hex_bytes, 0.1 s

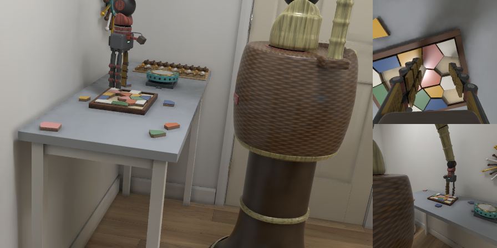R -210 394 1678, 0 100 -1, 35 1 94, 54. Base. Camera 457, 3 30 95, 99 -10 0

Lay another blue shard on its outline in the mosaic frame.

7188257EC7F37FF7928B0800800800
